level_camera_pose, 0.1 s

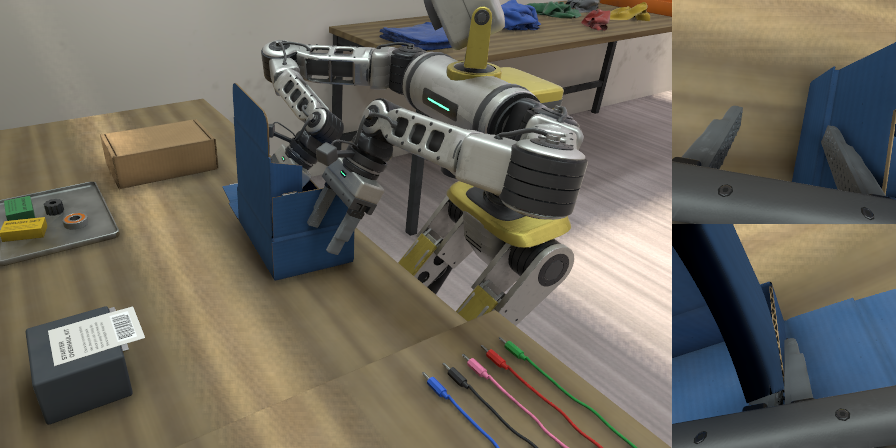R -150 571 1043, -64 75 -19, -30 -2 95, 4. L -12 498 810, -45 88 -16, -40 -4 92, 76. Base. Camera 607, 1 51 86, 100 -1 0
R462643511436575481470498595004 L497624453455588484460496592076 B500500500

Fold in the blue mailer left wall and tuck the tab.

R464643509437575479467499594000 L496625454454587482461498592046
